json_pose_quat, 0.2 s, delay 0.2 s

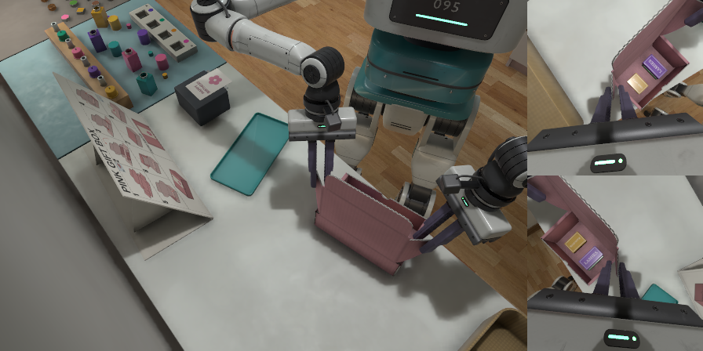R 458 -135 158, 28 15 -95, 38 -92 -3, 18. L 521 100 159, 17 -26 -95, -79 -62 3, 18. Base. Camera 932 -30 910, -49 -25 -84, -39 92 -5
{"right": {"position": [0.458, -0.135, 0.158], "rotation": [0.045, -0.969, -0.189, -0.155], "gripper": 0.018}, "left": {"position": [0.521, 0.100, 0.159], "rotation": [0.081, 0.889, -0.430, 0.134], "gripper": 0.018}, "base": [0.000, 0.000, 0.000]}

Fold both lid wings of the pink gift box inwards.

{"right": {"position": [0.436, -0.155, 0.159], "rotation": [0.057, -0.951, -0.265, -0.151], "gripper": 0.023}, "left": {"position": [0.512, 0.128, 0.159], "rotation": [0.095, 0.852, -0.499, 0.126], "gripper": 0.023}}
